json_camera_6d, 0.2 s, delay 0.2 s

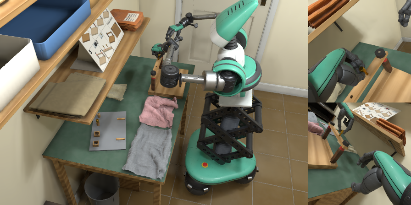R 125 -459 2169, -40 85 35, -67 -2 -74, 52, tips 15 13 124, 24 81 125, 6 81 125, -10 40 66, -22 39 60. L 30 -312 1963, -9 56 83, 71 62 -34, 5, tips 15 -36 124, 25 -60 127, 6 -50 124, -10 -43 56, -21 -40 52. Base. Camera 1286, 0 -74 -67
{"right": {"position": [0.125, -0.459, 2.169], "rotation": [0.621, 0.530, -0.577, -0.673, -0.015, -0.739], "gripper": 0.052, "thumb": [0.015, 0.013, 0.124], "index": [0.024, 0.081, 0.125], "middle": [0.006, 0.081, 0.125], "ring": [-0.010, 0.040, 0.066], "little": [-0.022, 0.039, 0.060]}, "left": {"position": [0.030, -0.312, 1.963], "rotation": [0.703, -0.553, 0.448, 0.706, 0.619, -0.343], "gripper": 0.005, "thumb": [0.015, -0.036, 0.124], "index": [0.025, -0.060, 0.127], "middle": [0.006, -0.050, 0.124], "ring": [-0.010, -0.043, 0.056], "little": [-0.021, -0.040, 0.052]}, "base": [0.000, 0.000, 0.000]}

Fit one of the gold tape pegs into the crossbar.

{"right": {"position": [0.125, -0.459, 2.169], "rotation": [0.621, 0.530, -0.577, -0.673, -0.015, -0.739], "gripper": 0.052, "thumb": [0.015, 0.013, 0.124], "index": [0.024, 0.081, 0.125], "middle": [0.006, 0.081, 0.125], "ring": [-0.010, 0.040, 0.066], "little": [-0.022, 0.039, 0.060]}, "left": {"position": [0.029, -0.305, 1.970], "rotation": [0.703, -0.553, 0.448, 0.706, 0.619, -0.343], "gripper": 0.000, "thumb": [0.017, -0.041, 0.122], "index": [0.024, -0.054, 0.125], "middle": [0.006, -0.050, 0.123], "ring": [-0.010, -0.044, 0.056], "little": [-0.021, -0.040, 0.053]}, "base": [0.000, 0.000, 0.000]}
